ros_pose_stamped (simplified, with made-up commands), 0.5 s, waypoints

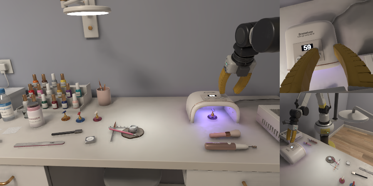R 548 -395 122, 35 -35 -87, -71 -71 -1, 37. Camera 210 339 379, 74 -59 -32, -64 -77 -5
pose: {position: {x: 0.5480, y: -0.3955, z: 0.1221}, orientation: {x: 0.892, y: -0.371, z: 0.238, w: 0.096}}
gripper: {position: 0.0369}

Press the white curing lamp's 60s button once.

pose: {position: {x: 0.5213, y: -0.3682, z: 0.1701}, orientation: {x: 0.892, y: -0.371, z: 0.239, w: 0.096}}
gripper: {position: 0.0988}
